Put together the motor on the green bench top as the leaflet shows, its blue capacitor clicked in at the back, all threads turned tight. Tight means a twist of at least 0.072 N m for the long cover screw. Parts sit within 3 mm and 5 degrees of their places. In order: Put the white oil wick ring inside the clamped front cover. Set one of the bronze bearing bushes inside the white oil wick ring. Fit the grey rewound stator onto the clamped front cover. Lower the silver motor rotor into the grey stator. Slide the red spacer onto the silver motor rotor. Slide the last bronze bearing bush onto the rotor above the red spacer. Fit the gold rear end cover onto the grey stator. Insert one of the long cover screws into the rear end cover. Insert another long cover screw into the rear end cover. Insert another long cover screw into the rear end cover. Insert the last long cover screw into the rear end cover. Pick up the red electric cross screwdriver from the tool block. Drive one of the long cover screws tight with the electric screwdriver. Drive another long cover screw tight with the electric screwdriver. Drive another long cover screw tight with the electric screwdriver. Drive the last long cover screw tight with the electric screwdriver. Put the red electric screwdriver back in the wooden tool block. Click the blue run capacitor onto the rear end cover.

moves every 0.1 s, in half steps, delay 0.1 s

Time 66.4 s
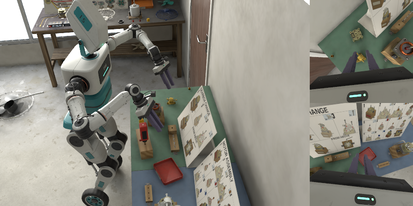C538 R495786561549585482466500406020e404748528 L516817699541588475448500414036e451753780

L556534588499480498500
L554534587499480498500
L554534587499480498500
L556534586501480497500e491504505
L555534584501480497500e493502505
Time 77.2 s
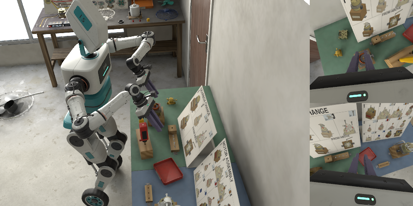C538 R494786561550585482466500406020e404747528 L494803657549586490481500402045e478744735

L579548541500500500540
L578550543500500500540
L578550543500500500523
L580548543
L579548541
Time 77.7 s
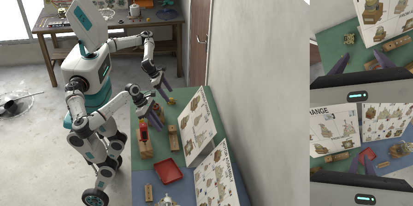C538 R495786561550585482466500406020e404747528 L514815667549587491481500402098e474752748

L577548542
L577546542e491512521
L577548540
L571550531
L560554523
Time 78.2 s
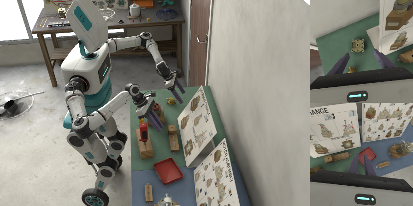C538 R495786561550585482466500406020e404747528 L535829678549587491481500402098e472757752

L540544509
L521530499
L509514497
hold
hold
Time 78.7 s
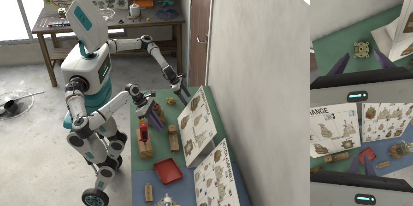C538 R495786561549585482466500406020e404747528 L542836680549587491481500402098e473761750

hold
hold
L507510497500498500500
L516522496
L519532495
L521538494
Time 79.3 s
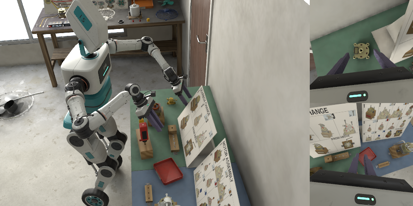C538 R495786561549585482466500406020e404747528 L544841679549587491482500402098e473763747

L521540494
L522536496
L516528498
L510518498
L504510499
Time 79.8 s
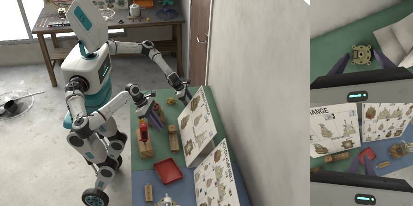C538 R495786561549585482466500406020e404747528 L549850678549587491482500402098e474768742

hold
hold
L500500500500500500460
L502500499500500500460
L500500500500500500460
L500500500500500500460
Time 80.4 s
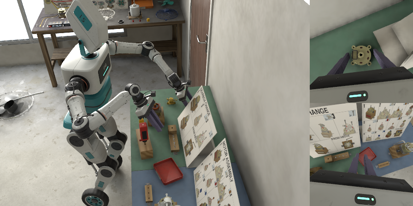C538 R495786561549585482466500406020e404747528 L550850678549587491482500402075e474768742

L500500500500500500490
L500500500500500500490
L500500500500500500490
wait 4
L500482500
L500462500500502500500
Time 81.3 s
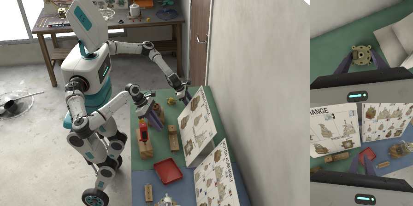C538 R495786561549585482466500406020e404747528 L550847678549587491481500402072e474768742

L501438497500510500500e501464519
L499422496500518500500e499458526
L497408497500526500500e495452534
L489406493500532500500
L472414489500534500500
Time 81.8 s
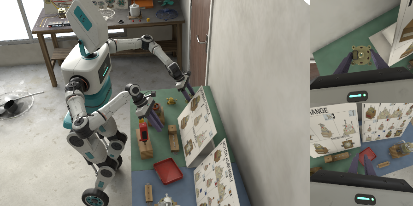C538 R495786561549585482466500406020e404748528 L548827677547586481463500407072e473756749

L456428484500536500500
L435444479500536500500
L416456476501534502500
L407464475501534502500
L405468474499534503500
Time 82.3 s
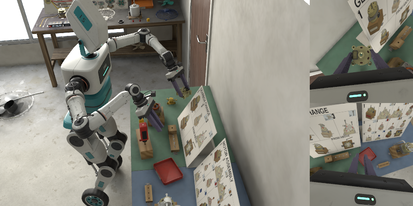C538 R495786561549585482466500406020e404748528 L529812671538586467434501425072e469751760

L402470472498534501500e482484526
L402470472500534500500
L402470472501534502500
L402468472501534502500
L400468473501534502500
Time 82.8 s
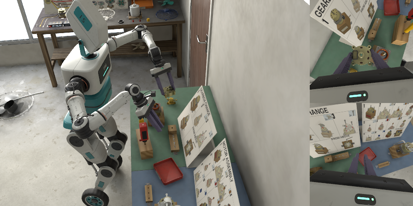C538 R495786561549585482466500406020e404748528 L502803664526586457414501450072e465747765

L404474476501534502500
L422492480498534501500
L443512485498530501500e498500501
L469524490501522502500e502506499
L488526496501514502500e502514499
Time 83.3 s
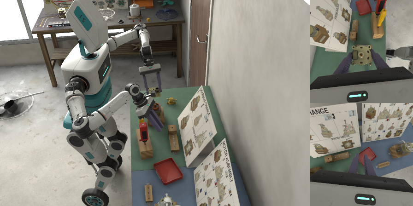C538 R495786561550585482466500406020e404747528 L484803659513587452403501476072e464747766

L497518497e501510497
hold
hold
hold
hold
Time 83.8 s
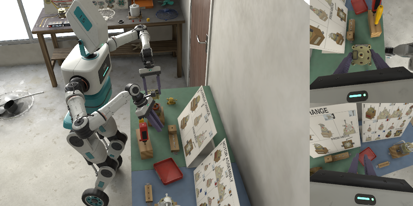C538 R495786561549585482466500406020e404748528 L483805658511587451402500478072e465748766

L503502486500502500500
L506504470
L508510465499502498500
L507516467
L506526481
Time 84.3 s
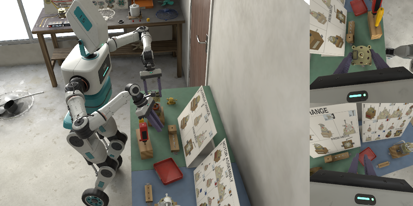C538 R495786561549585482466500406020e404748528 L485807652510587451402500480072e469749759

L502532493500500500500
L500528500
L501520502
L500516500
L500512500
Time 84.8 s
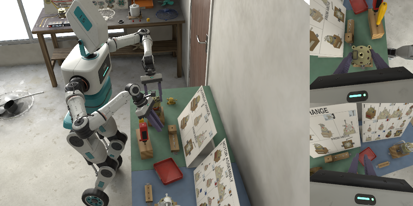C538 R495786561549585482466500406020e404748528 L485814651510587451402500480072e469753758

L500506500
hold
hold
L500508500
L500516500
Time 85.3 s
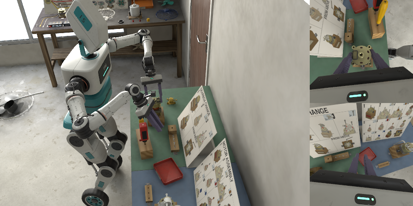C538 R495786561549585482466500406020e404748528 L485816651510587451402500480072e469753758

L500518500
L500518500
L500516500
L500512500
hold
